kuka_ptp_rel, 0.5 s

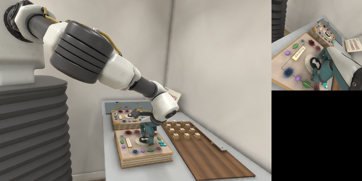R joints -24 74 94 111 -51 -75, 310 -461 45, 1 0 -100, 52 86 1, 22, tips 17 21 106, 17 71 107, 7 45 62, -10 42 56, -22 42 51. Torso joints 462. Base. Camera -157 -777 398, 75 62 -23, 65 -76 5

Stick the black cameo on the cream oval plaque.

PTP_REL {A1 1.18, A2 -1.57, A3 -0.94, A4 -1.34, A5 -1.37, A6 -0.17}
GRIP(7.1)
